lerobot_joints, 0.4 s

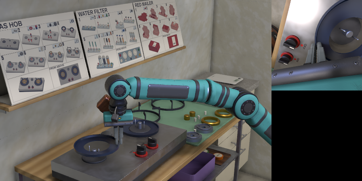R joints -47 42 40 0 98 98, 721 709 145, 0 -1 -100, 77 64 -1, 5. Camera -75 1906 831, 49 -81 -31, -86 -51 0
{"j1.pos": -47.0, "j2.pos": 41.6, "j3.pos": 40.3, "j4.pos": -0.1, "j5.pos": 98.1, "j6.pos": 97.5, "grip.pos": 4}

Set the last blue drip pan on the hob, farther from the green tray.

{"j1.pos": -47.3, "j2.pos": 42.3, "j3.pos": 42.2, "j4.pos": 0.0, "j5.pos": 95.2, "j6.pos": 97.8, "grip.pos": 0}
